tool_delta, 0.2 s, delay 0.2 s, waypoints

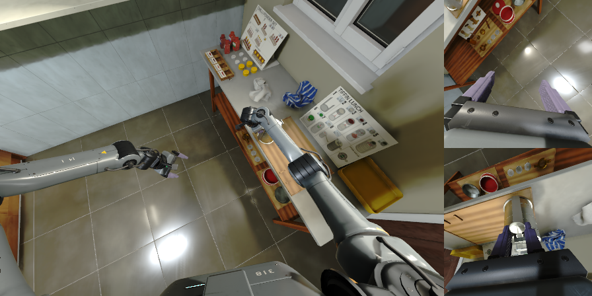R 223 778 440, 47 87 16, -33 0 94, 29. L -212 724 196, 39 91 10, -45 28 -85, 94. Base. Camera 952, 0 93 38, 100 0 0

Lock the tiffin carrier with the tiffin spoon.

R490500507500500500471 L500500500 B500500500
